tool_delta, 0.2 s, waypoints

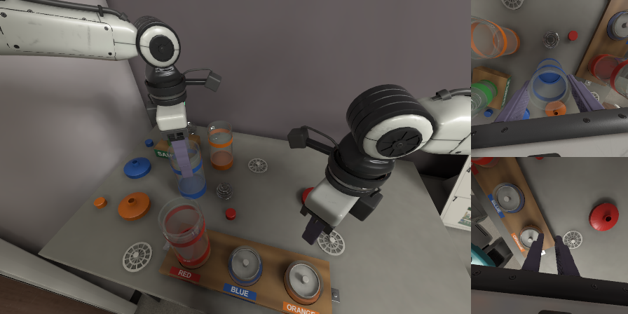R 156 381 172, 0 100 0, 74 0 67, 24. L -122 351 339, 0 100 0, 23 0 -97, 75. Base. Head 3 45. Camera 512, 0 71 70, 100 0 0

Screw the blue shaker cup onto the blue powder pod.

R534547472500500500500 L516513463500500453488 B500500500
